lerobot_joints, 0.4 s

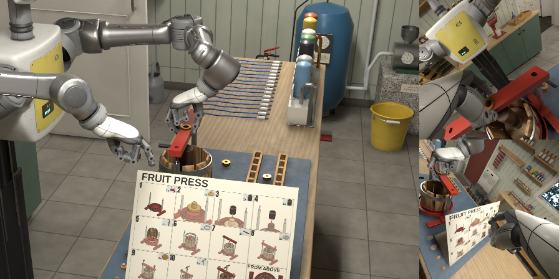R joints 36 121 -30 136 106 -40 17, 476 -398 370, 0 0 -100, 91 42 0, 0, tips 27 85 102, 31 118 131, 5 43 69, -11 41 63. L joints 91 30 -67 87 131 -105 -97, 537 -1 293, 0 1 -100, 100 0 0, 28, tips 15 -29 134, 26 -72 136, 6 -73 136, -11 -47 60. Torso joints 834. Base. Camera 898 -1660 1110, -15 88 -45, 98 18 2
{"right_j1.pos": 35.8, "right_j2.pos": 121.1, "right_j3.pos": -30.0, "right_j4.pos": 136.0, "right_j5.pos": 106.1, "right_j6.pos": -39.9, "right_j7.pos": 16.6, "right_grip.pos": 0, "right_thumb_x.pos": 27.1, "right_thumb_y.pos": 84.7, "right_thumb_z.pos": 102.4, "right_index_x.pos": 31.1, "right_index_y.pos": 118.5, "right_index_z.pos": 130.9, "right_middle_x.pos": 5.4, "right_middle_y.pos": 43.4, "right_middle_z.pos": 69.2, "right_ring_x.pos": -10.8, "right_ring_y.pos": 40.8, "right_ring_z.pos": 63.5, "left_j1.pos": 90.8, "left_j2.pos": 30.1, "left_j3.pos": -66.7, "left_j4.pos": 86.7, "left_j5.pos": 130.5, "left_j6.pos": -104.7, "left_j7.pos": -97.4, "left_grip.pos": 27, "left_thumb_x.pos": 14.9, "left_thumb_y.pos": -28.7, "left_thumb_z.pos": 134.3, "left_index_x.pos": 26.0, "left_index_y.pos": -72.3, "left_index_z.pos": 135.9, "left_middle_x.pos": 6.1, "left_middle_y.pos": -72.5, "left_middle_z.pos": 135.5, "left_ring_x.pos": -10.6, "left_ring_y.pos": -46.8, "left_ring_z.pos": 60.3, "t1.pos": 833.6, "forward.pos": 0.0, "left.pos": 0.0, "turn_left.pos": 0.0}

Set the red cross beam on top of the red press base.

{"right_j1.pos": 35.9, "right_j2.pos": 121.3, "right_j3.pos": -30.1, "right_j4.pos": 136.1, "right_j5.pos": 106.2, "right_j6.pos": -39.7, "right_j7.pos": 16.5, "right_grip.pos": 0, "right_thumb_x.pos": 27.2, "right_thumb_y.pos": 84.5, "right_thumb_z.pos": 103.7, "right_index_x.pos": 31.1, "right_index_y.pos": 118.4, "right_index_z.pos": 130.9, "right_middle_x.pos": 5.6, "right_middle_y.pos": 43.7, "right_middle_z.pos": 69.0, "right_ring_x.pos": -10.8, "right_ring_y.pos": 40.4, "right_ring_z.pos": 63.8, "left_j1.pos": 90.4, "left_j2.pos": 30.0, "left_j3.pos": -67.4, "left_j4.pos": 87.0, "left_j5.pos": 130.1, "left_j6.pos": -103.9, "left_j7.pos": -97.8, "left_grip.pos": 12, "left_thumb_x.pos": 18.0, "left_thumb_y.pos": -69.7, "left_thumb_z.pos": 116.3, "left_index_x.pos": 22.5, "left_index_y.pos": -48.7, "left_index_z.pos": 127.8, "left_middle_x.pos": 5.5, "left_middle_y.pos": -52.0, "left_middle_z.pos": 126.4, "left_ring_x.pos": -10.6, "left_ring_y.pos": -46.1, "left_ring_z.pos": 60.7, "t1.pos": 833.6, "forward.pos": 0.0, "left.pos": 0.0, "turn_left.pos": 0.0}
